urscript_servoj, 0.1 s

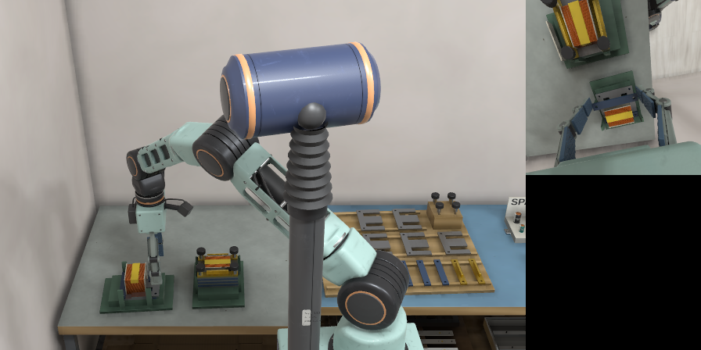R joints -64 48 -26 82 23 56 121, 424 425 92, 0 0 -100, -100 -2 0, 95. Torso joints 347. Base. Camera -963 244 1170, 85 -4 -52, -6 -100 -1
servoj([-1.1174, 0.8295, -0.4606, 1.4292, 0.4016, 0.9753, 2.1118])
rq_move(79)
set_torso([0.347])
set_base([0.000, 0.000, 0.0000])

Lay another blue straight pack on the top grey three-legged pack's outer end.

servoj([-1.1162, 0.8345, -0.4588, 1.4301, 0.4029, 0.9700, 2.1102])
rq_move(96)
